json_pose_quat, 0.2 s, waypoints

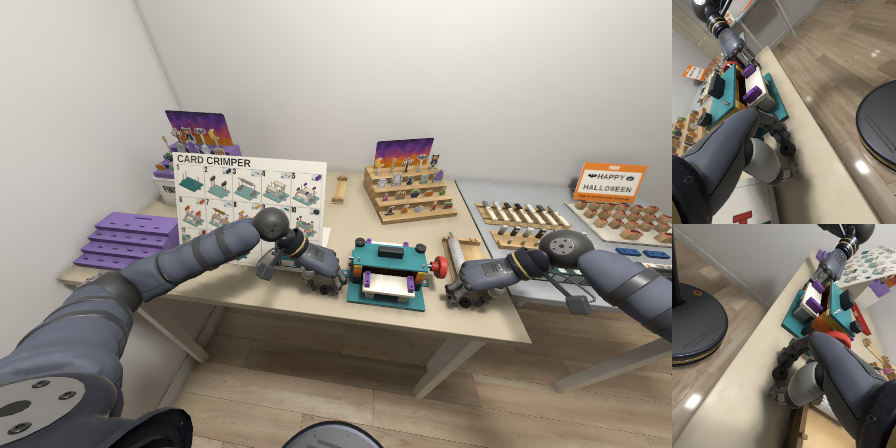R 482 -220 15, 1 1 -100, -11 99 1, 37, tips 15 19 125, 23 72 126, 6 71 125, -10 41 64, -22 40 58. L 432 129 15, -1 -2 -100, -12 99 -2, 37, tips 15 -19 124, 23 -72 125, 6 -72 125, -10 -41 63, -21 -39 57. Base. Camera 131 21 523, 72 18 -67, 25 -97 0
{"right": {"position": [0.482, -0.220, 0.015], "rotation": [0.006, -0.057, 0.998, 0.007], "gripper": 0.037, "thumb": [0.015, 0.019, 0.125], "index": [0.023, 0.072, 0.126], "middle": [0.006, 0.071, 0.125], "ring": [-0.010, 0.041, 0.064], "little": [-0.022, 0.040, 0.058]}, "left": {"position": [0.432, 0.129, 0.015], "rotation": [0.004, 0.059, -0.998, 0.009], "gripper": 0.037, "thumb": [0.015, -0.019, 0.124], "index": [0.023, -0.072, 0.125], "middle": [0.006, -0.072, 0.125], "ring": [-0.010, -0.041, 0.063], "little": [-0.021, -0.039, 0.057]}, "base": [0.000, 0.000, 0.000]}

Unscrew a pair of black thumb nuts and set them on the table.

{"right": {"position": [0.482, -0.220, 0.029], "rotation": [0.005, -0.057, 0.998, 0.008], "gripper": 0.040, "thumb": [0.015, 0.017, 0.125], "middle": [0.006, 0.072, 0.125], "ring": [-0.010, 0.041, 0.065]}, "left": {"gripper": 0.040, "thumb": [0.015, -0.018, 0.125], "index": [0.024, -0.072, 0.125], "ring": [-0.010, -0.041, 0.065], "little": [-0.021, -0.039, 0.059]}}
